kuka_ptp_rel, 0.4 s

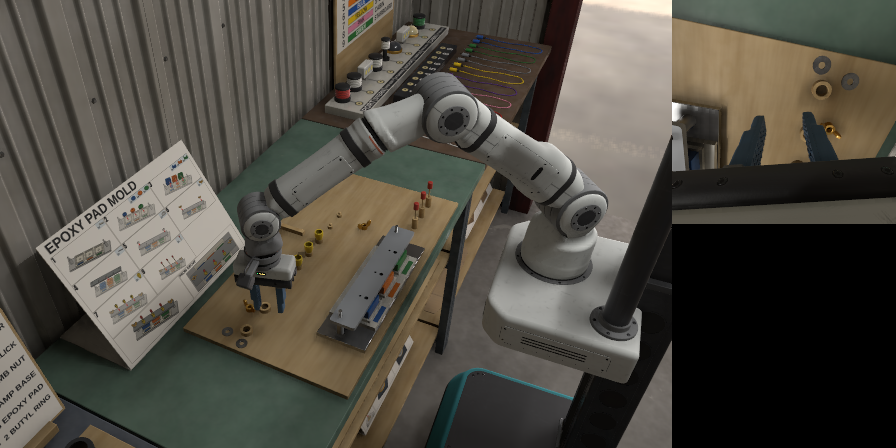R joints -38 45 78 0 58 -65, 563 391 93, -1 -1 -100, 97 23 -1, 38. Torso joints 512. Base. Camera 96 1122 986, 31 -71 -63, -92 -40 0

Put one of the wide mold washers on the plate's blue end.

PTP_REL {A1 -1.22, A2 11.20, A3 -15.68, A4 -0.31, A5 4.25, A6 -2.32}
